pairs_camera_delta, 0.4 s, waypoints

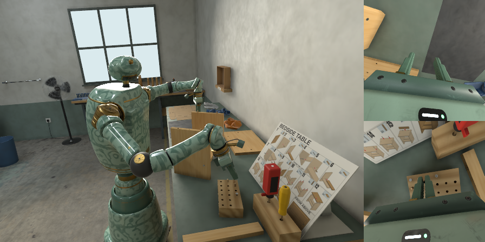R 220 227 851, 48 84 26, -8 33 -94, 6. L 118 -59 1478, 5 95 32, -12 -31 94, 50. Base. Camera 1443, -7 -94 -32

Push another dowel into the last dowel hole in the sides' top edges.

R: position x=-73 y=-81 z=+31 rotation rx=-1.0 ry=-23.0 rz=-6.0 grip=-6 | L: position x=+0 y=+0 z=+0 | base forward=+0 left=+0 turn_left=+0.0
